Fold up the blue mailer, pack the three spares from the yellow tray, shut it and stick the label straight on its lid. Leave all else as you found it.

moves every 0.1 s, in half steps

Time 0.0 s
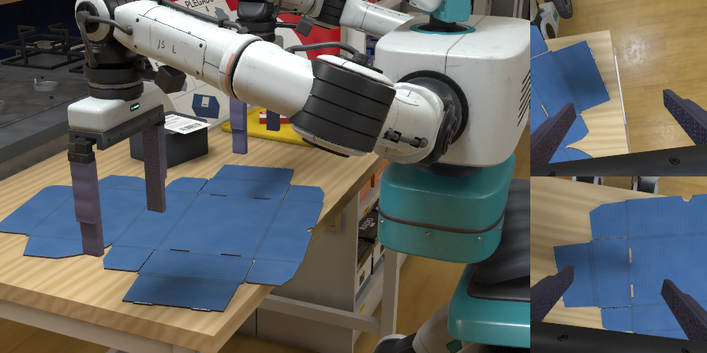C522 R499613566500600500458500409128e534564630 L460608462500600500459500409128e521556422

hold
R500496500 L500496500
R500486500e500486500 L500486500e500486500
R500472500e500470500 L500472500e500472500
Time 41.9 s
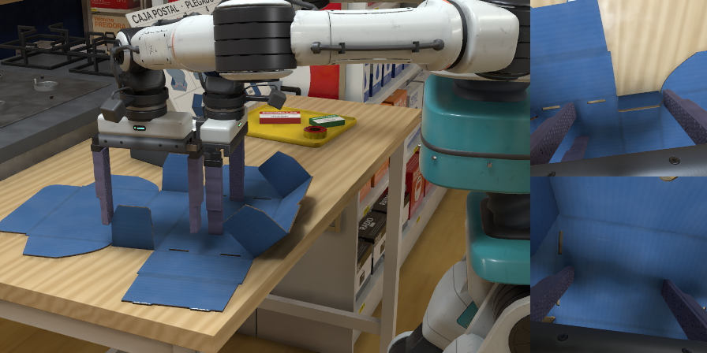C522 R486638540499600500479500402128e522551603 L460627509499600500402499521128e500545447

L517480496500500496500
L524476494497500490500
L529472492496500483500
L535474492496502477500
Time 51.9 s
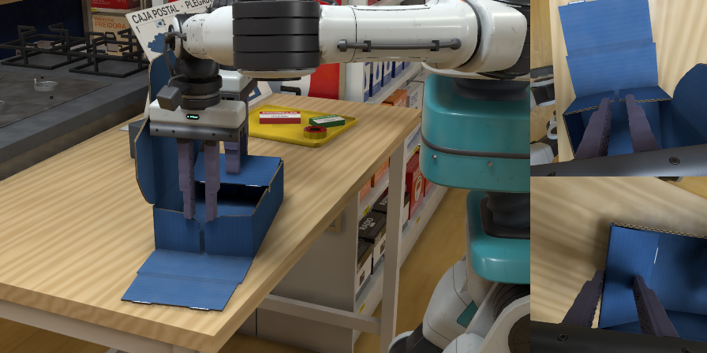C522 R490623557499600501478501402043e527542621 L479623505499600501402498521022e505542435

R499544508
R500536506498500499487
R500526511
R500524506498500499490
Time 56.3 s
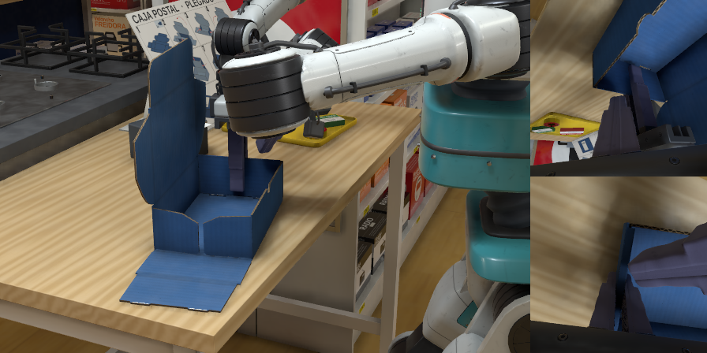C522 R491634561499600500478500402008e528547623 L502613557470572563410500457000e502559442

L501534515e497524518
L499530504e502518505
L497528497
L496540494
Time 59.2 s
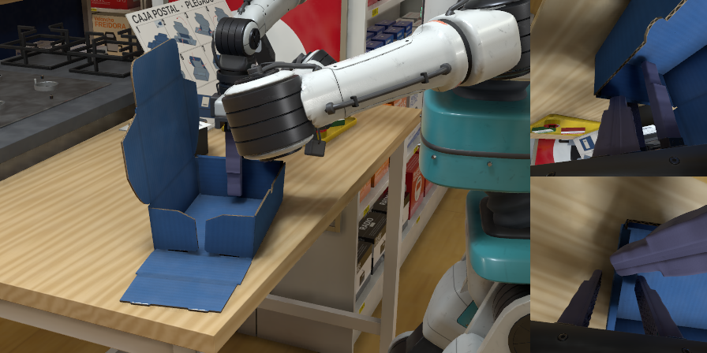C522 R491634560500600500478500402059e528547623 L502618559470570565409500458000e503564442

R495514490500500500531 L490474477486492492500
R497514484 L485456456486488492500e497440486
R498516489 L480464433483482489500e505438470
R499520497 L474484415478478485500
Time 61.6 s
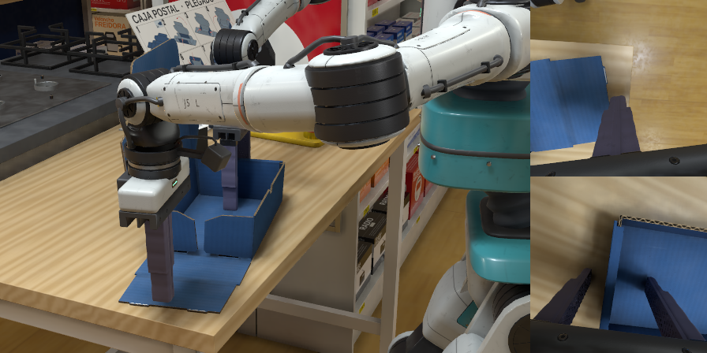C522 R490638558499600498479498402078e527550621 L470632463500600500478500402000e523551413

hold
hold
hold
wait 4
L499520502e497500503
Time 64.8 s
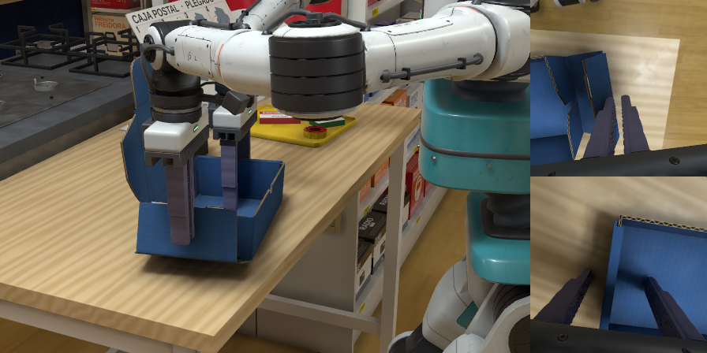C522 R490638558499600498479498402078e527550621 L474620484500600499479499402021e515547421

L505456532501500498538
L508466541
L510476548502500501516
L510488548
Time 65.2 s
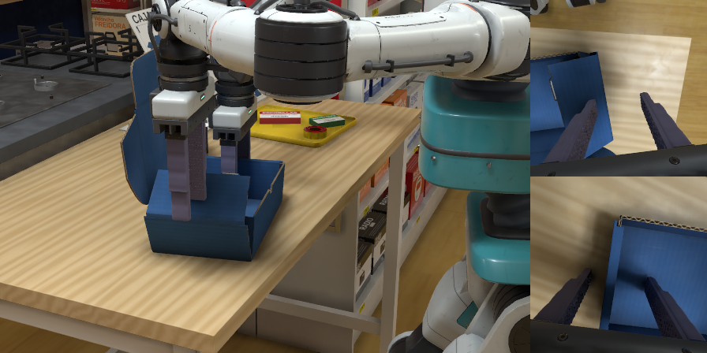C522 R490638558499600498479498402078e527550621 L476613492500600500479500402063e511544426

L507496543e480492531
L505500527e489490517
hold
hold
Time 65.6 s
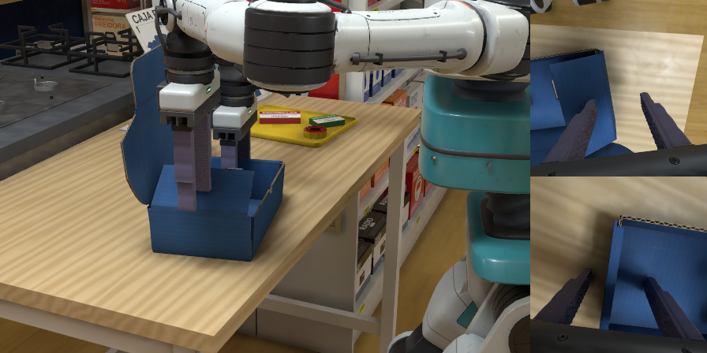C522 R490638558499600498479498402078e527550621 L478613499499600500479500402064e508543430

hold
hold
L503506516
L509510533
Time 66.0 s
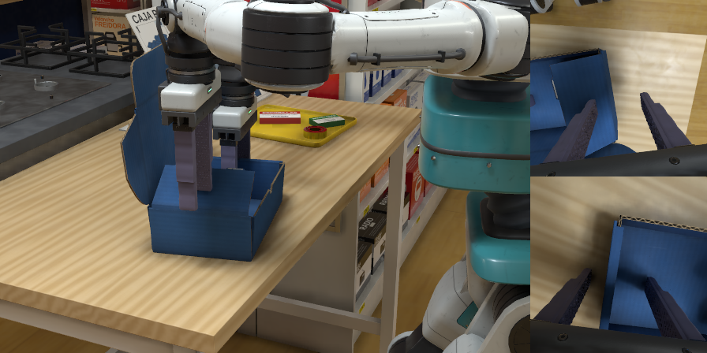C522 R490638558499600498479498402078e527550621 L478613501499600500479500402063e508543431

L509518538
L506526534
L503530525
L501530515500500500488
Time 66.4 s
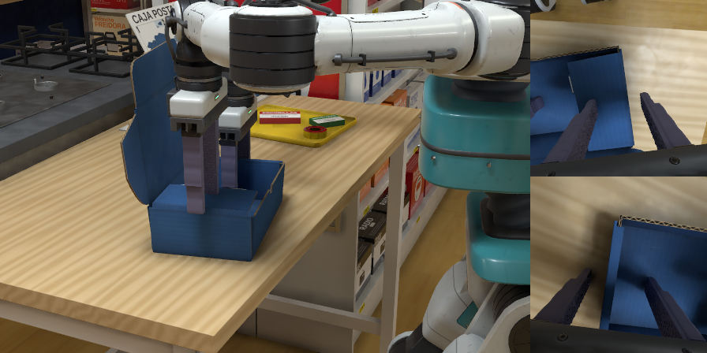C522 R490638558499600498479498402078e527550621 L480617507499600500478500402063e504545436

L501530513
L501530513501500498479
L499534504
L496540494500500500466
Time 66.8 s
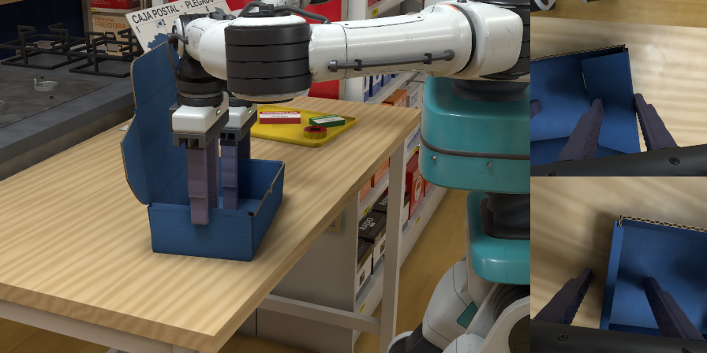C522 R490638558499600498479498402078e527550621 L480624508500600499479499402037e503548438

L497538490
L499536497503502499490
L498530493501500498487
L498524493503500499490
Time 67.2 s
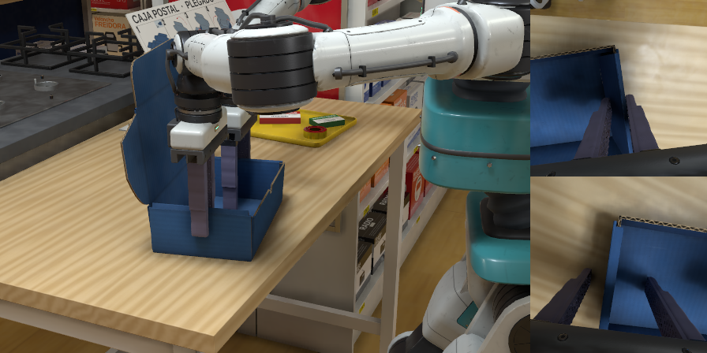C522 R490638558499600498479498402078e527550621 L479629506499600500479499402022e504550436

L498520493501500498490
L498518493501500498490
L498516495501500498492
L499514497501500498493
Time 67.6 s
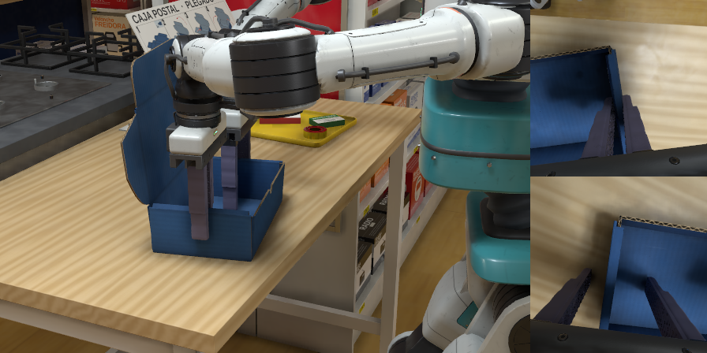C522 R490638558499600498479498402079e527550621 L479630505500600500478500402012e505551435

L498514499500500500494
L500512500498500499494
L500512500498500499495
L499516502501500498495
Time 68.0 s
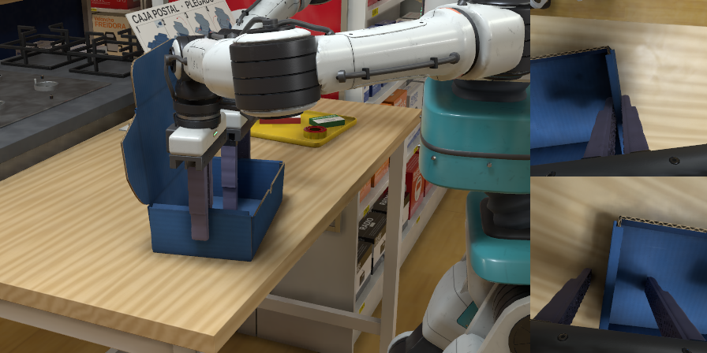C522 R490638558499600498479498402078e527550621 L479630505499600500478500402010e505551435

L499532502
L499548502e497514507
L501548503
L501538503501500498500
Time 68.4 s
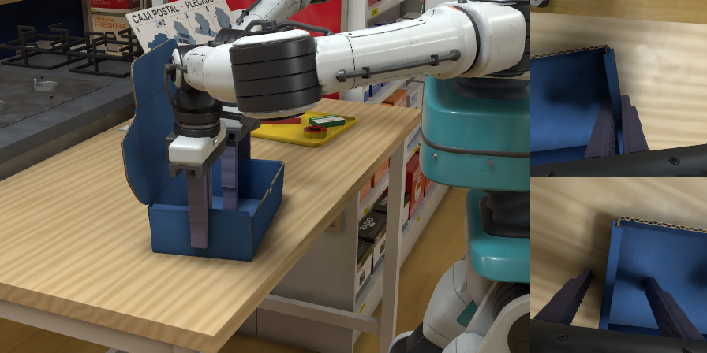C522 R490638558499600498479498402079e527550621 L479633504499600499478499402009e505552435

R501522503
hold
hold
hold
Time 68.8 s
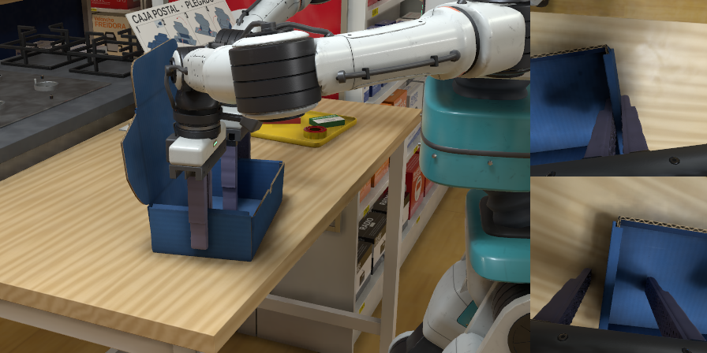C522 R490638558499600498479497402079e527550621 L479634504499600500479500402009e505552435

R501492503
R501460503
R498422499
R498406499
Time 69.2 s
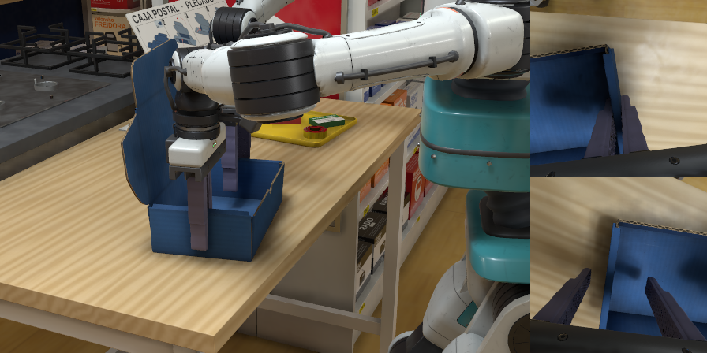C522 R490626558499600500479500402080e527545621 L479634504499600500479500402009e505552435

R500414494501496503500
R501434485499490508500
R501460479497482514500e508470507
R498482476495476519460
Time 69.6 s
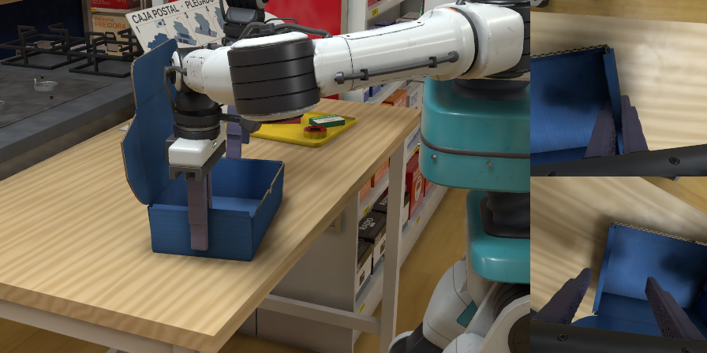C522 R491613554491600498489497401080e528537623 L479634504499600500479500402009e505552435

R497496473494474521460
R499498470494474521460
R501498468495476524500
R502498467495474524500
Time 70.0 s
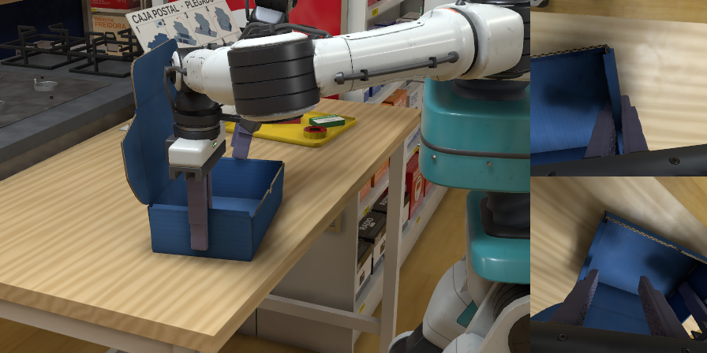C522 R492612547474596490509492401048e530536625 L479634504499600500479500402009e505552435

R502500467493474523460
R502500467493474523460
R502498467494474521500
R502496467494474521500
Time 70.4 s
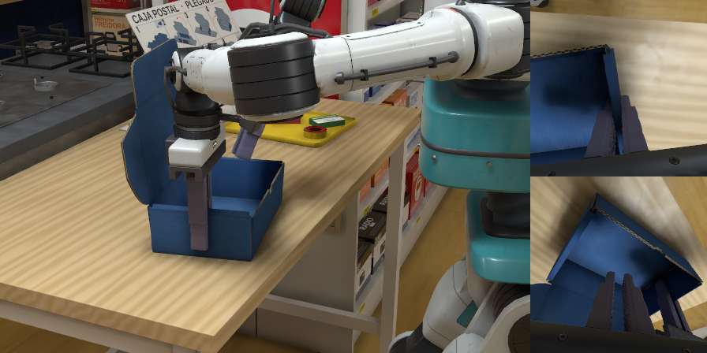C522 R492611539461590479531492405001e530537626 L479634504499600500479500402009e505552435

R502498467493474523500e503502508
R505498465493474523500
R503496465493474523500
R503498465496474522500
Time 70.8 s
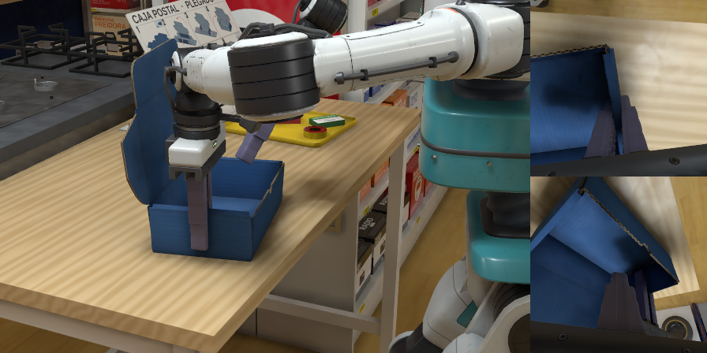C522 R494610532451580466551495414000e531538627 L479634504499600500479500402009e505552436

R502498467496474522500
R500498460494476521500
R494502442494484515500
R488508419498492506500e466518432
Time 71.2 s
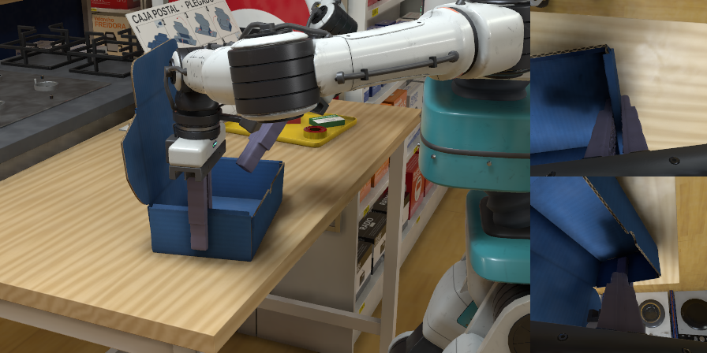C522 R494610520446572456563500423000e529543625 L479634504499600500479500402009e505552435

R478514404499498502500e461514406
R478518406e467516406
R483526432
R489534462
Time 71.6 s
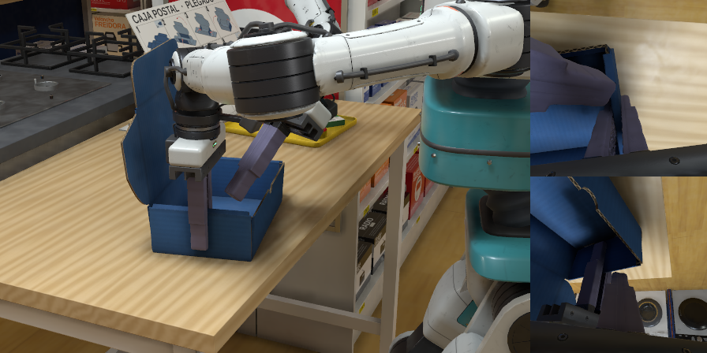C522 R490615503446572456563500423000e522547606 L479634504499600500479500402009e505552436

R493534485
R497528497
R497532503
R498544506
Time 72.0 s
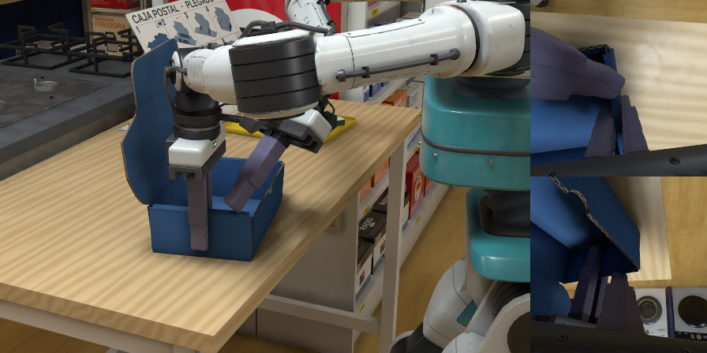C522 R490617502445570455564500423000e522551604 L479634504499600500479500402009e505552436

R498546506
hold
hold
hold
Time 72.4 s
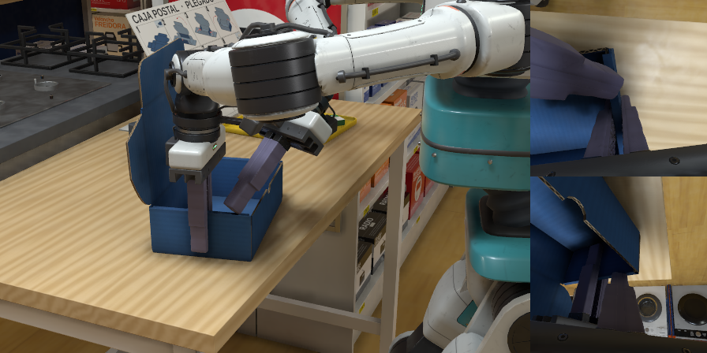C522 R490618502444569454564500423000e522553605 L479635504499600500479500402009e505552436

hold
hold
hold
L504498501501500498517
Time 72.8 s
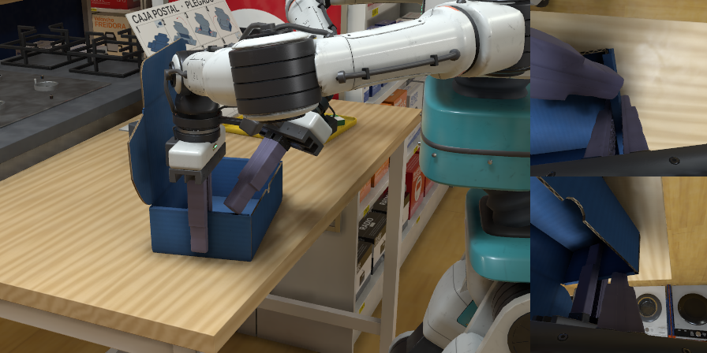C522 R490618502444569454564500423000e522553605 L479635504499600500479500402009e505552435

L502484501
L502480501
R498534506 L502476501
R498510506e497482490 L500460500498500499500
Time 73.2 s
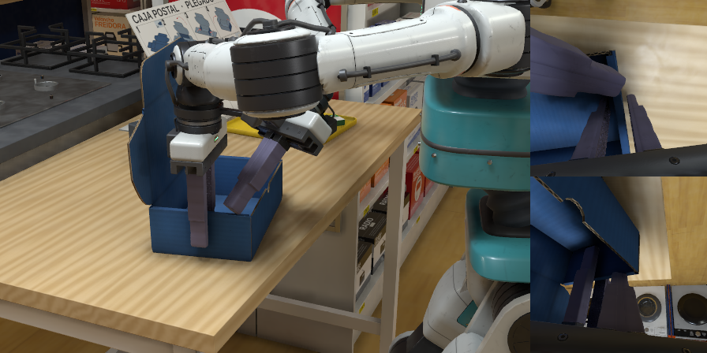C522 R490618502445570454564500423000e522553605 L479631505500600501479501402026e505551435

R499484508507502492500 L497444497
R502466524508508490500 L496418488503500499500
R506460545507514488500 L497404480507500498500
R509476561509520482500 L495410462515500495500e534470451
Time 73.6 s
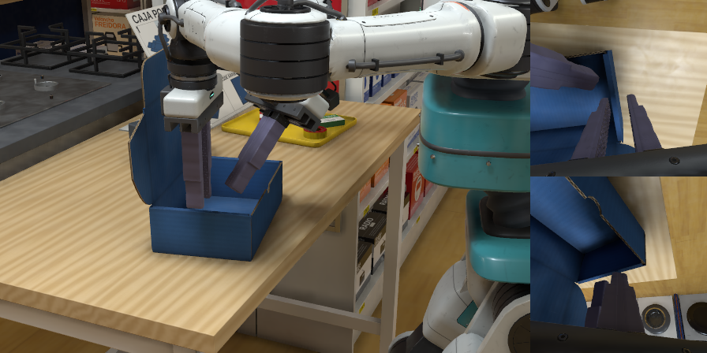C522 R491611509448576462558498418000e522544607 L479612501500600505478505402026e508545431

R510492570510524478500 L490420447520500493500e548476435
R511498573512526479500 L487422437524500494500
R512500577513526477500 L488424442524502494500
R513500580511526476500e512478526 L485442460518512498500
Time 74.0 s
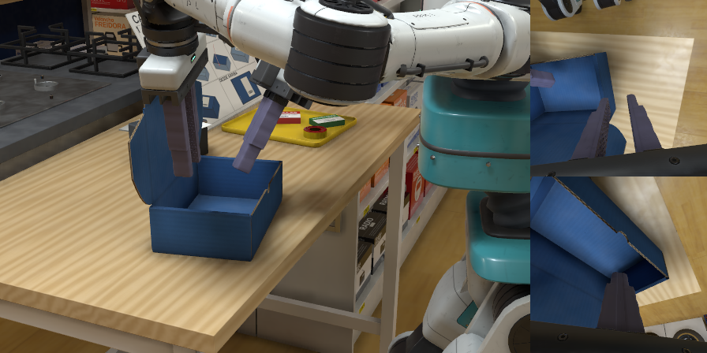C522 R493610525456587478540498409000e524539613 L476595488504597523477523405026e519542417

R513502580510528478500e513478528 L482464478510522502500
R512502581510528478500 L485482490504528506500
R511502585509526476500 L487492495501532509500
R508502593507526477500 L487494500501534509500
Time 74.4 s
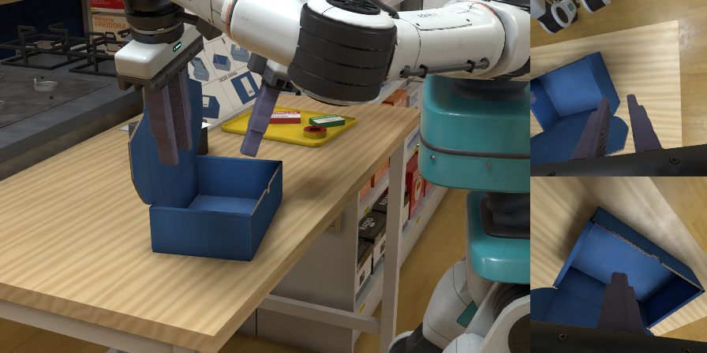C522 R496611544469595492520499402000e528536621 L473591486505597525455525414026e520541416

R506504603504528478540 L487494501501534509514
R507506607502528477540e539498566 L487496501500534511500
R505506605500528478540 L487496501500536511500
R505504605500528478540 L486496503501536509500
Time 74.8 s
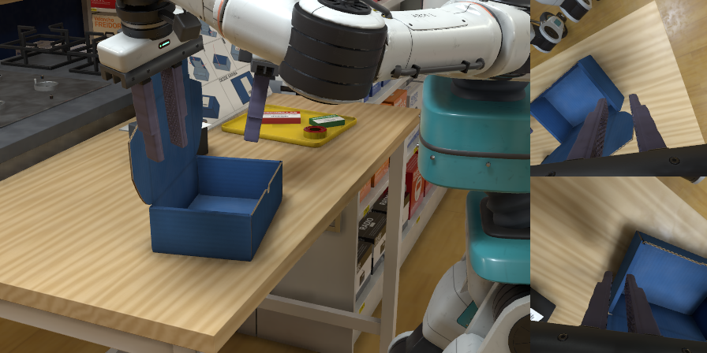C522 R497611567484599498499497400029e536537635 L470590487505597524432521430040e518542418

R505504605502528477540 L484496503501534509500
R511504602502528477537 L484496503502534511500
R518504601501526479500 L485496501502534511500e496494505
R529504599500518487500 L486494503501534509500
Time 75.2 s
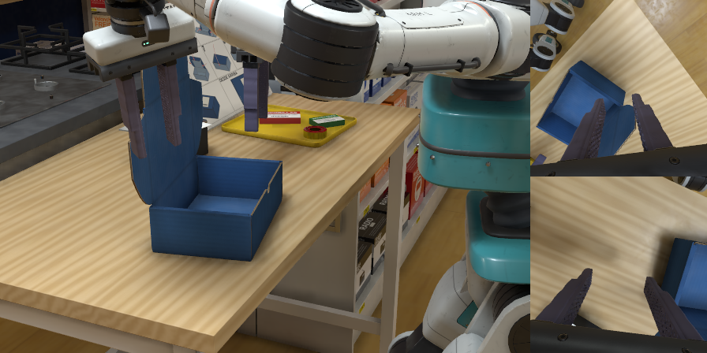C522 R499612590499600500479500402076e546539647 L466589487504597524414516451040e517541419

R539502596501512496500e572502557 L485494505501534509500
R546502594502510501500e580502554 L486494503500534511500
R549500591502508501500e586504550 L485494501502534511500
R550500589500508500500e587508541 L484496503503534510500
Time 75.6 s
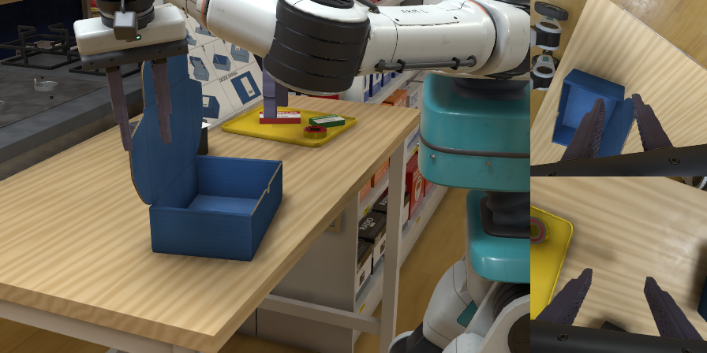C522 R510612611499600500472499404076e564540659 L463587488503597525404509475040e515541422

R550502589501508498500 L484496503501534509500
R552506590501508498500 L484496503500534511500
R552506590501508498500 L486494503502534511500
R552512588501508498500 L486494503502536511500
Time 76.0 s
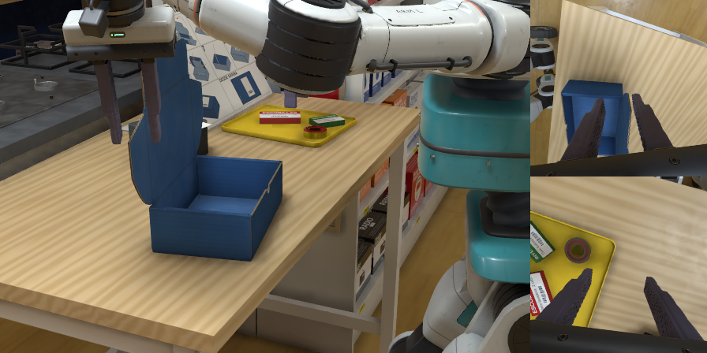C522 R521613631500600499466499406076e585543666 L460586488502597525400502502040e513541424

R549518585503508499500 L486496503501534509500
R539518572502506501500 L487498501500528506500
R529514554500504500500 L491498501500520506500
R515508527 L496498500500510504500
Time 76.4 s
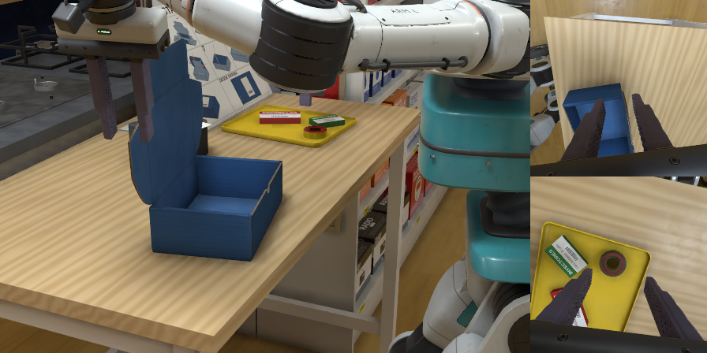C522 R529617645500600499462499408076e600547668 L457585489502597525402497521040e511541426

hold
R500500500
hold
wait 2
R502500501
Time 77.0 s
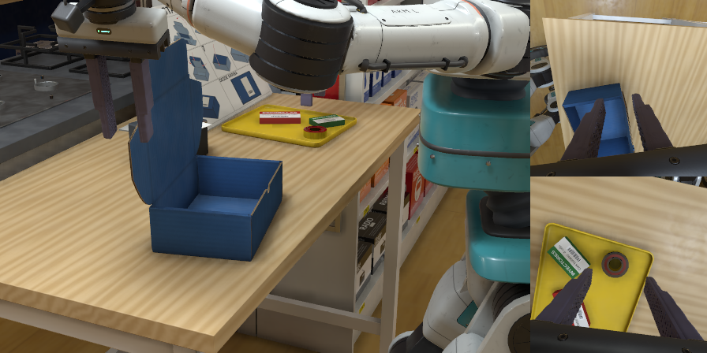C522 R529617645500600500462500407076e601547668 L457585489502597525402496522040e511541426

R504498501 L503498499
hold
hold
hold
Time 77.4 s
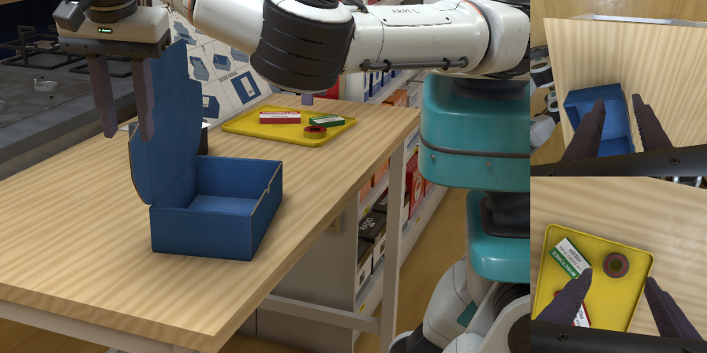C522 R529617646500600500462500407076e601547668 L458585489502597525402496522040e512541425

R502524501500516500497
R505548504500530500500
R504558506500534500500
R505556504500532500500
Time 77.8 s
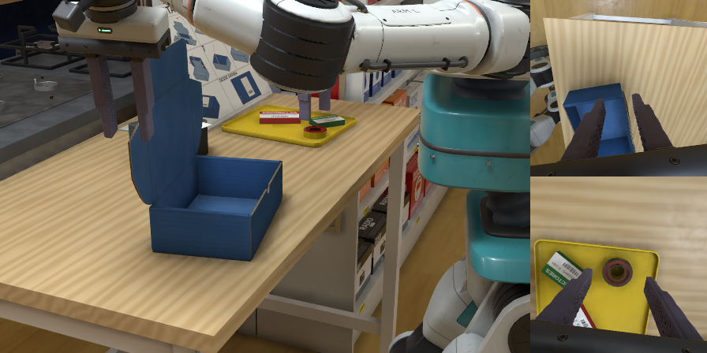C522 R530625646500600500446500416076e601548668 L458585489502597525402496522040e512541425

R503550503502518501500
R502544501
R500534500
R500524500
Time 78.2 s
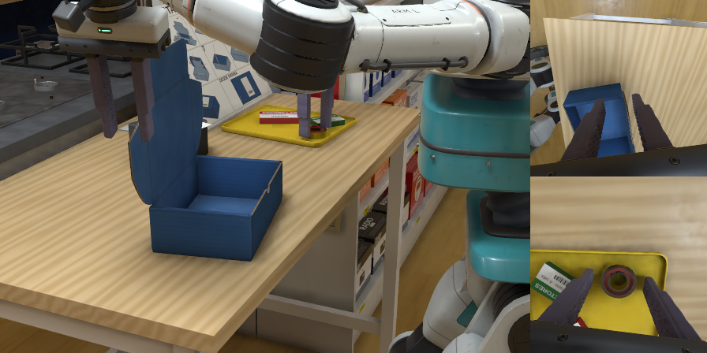C522 R531636647500600500439500421073e600549668 L458585489502597525402496522040e512541425

R500514500
hold
hold
R500498500500500500460
R500498500500500500460
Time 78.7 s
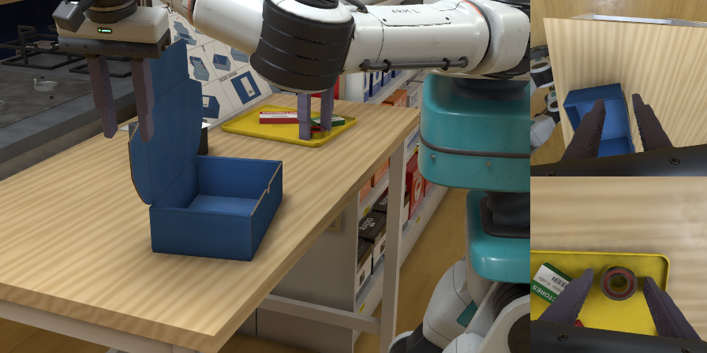C522 R531637647500600500439500420073e600550668 L458585489502597525402496522040e512541425

R500500500500500500460
hold
R500500500500500500469
hold
R500496500
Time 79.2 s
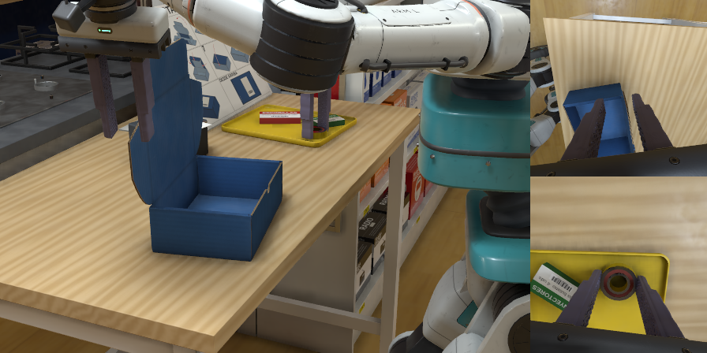C522 R531637647500600500439500420050e600550668 L458585489502597525402496522040e512541425

R500474500
R498450499
R500438500 L500500500
R502442501
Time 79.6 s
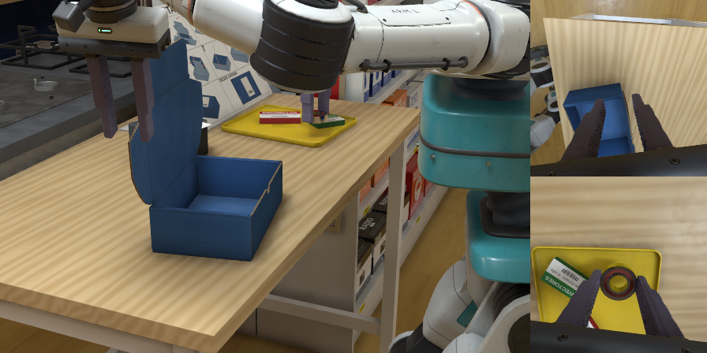C522 R530626647500600500439500420050e602549668 L458585489502597525402496522040e512541425

R500466500
hold
R500500500
hold
hold
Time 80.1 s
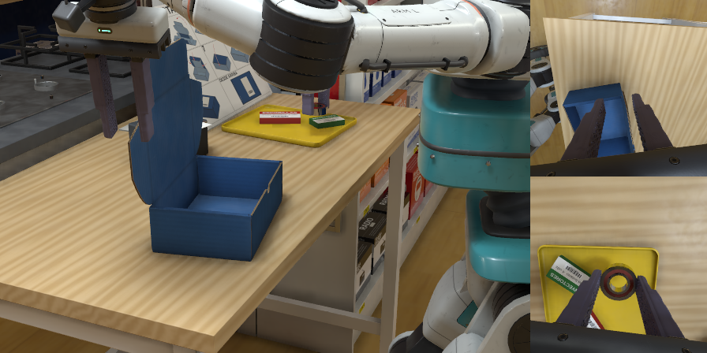C522 R531623647500600500439500420050e602548668 L458585489502597525402496522040e512541425

hold
R493476485500498500500
R485452466500494500500
R476448444500488500500e460480500 Le499500502
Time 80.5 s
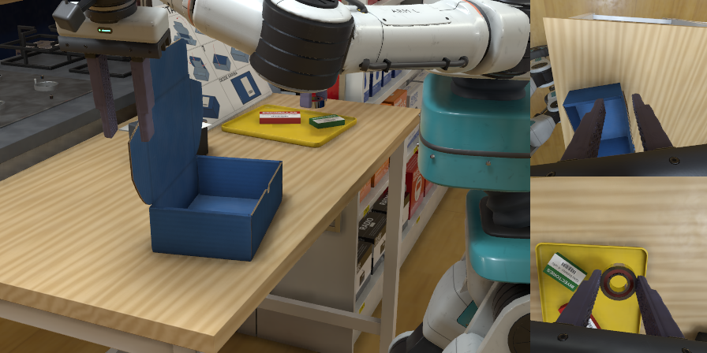C522 R528617641500600500442500419050e600547668 L458585489502597525402496522040e512541425

R468458426500484500500
R464474414500482500500
R462490407498480499500
R461498406498480499500
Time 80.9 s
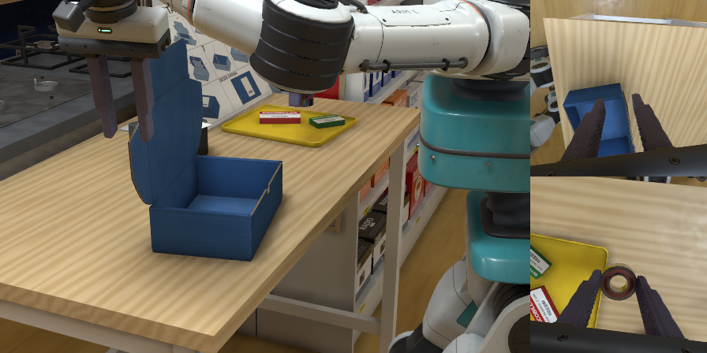C522 R520612622500600501455501411050e584543666 L458585489502597525402496522040e512541426

R461500406497480501500e411482475
R461498406497480501500
R461498406499480502500
R461500406499480502500
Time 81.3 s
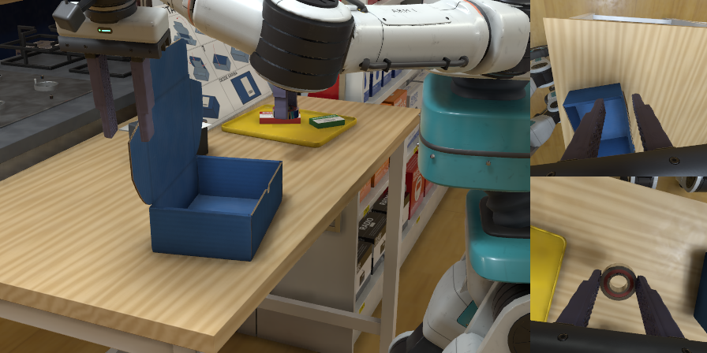C522 R512612601500600500469500405050e563540659 L458585489502597525402496522040e512541425

R462498407500482500500
R465498406500486500500e419488442
R468500403497490501500e427488438
R473500402
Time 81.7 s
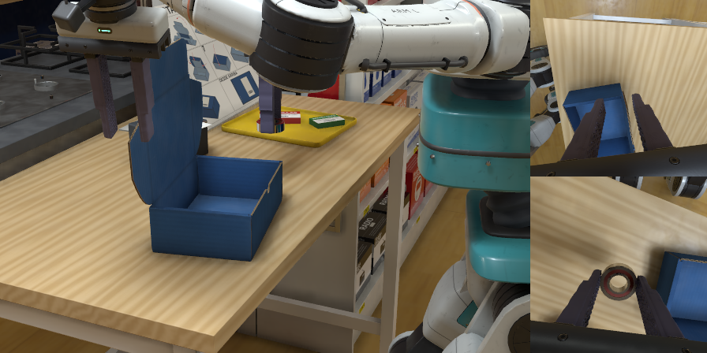C522 R505612579500600500478500402050e545538645 L458585489502597525402496522040e512541425

R475500403
R477500404
R477500402
R477500402e451496413
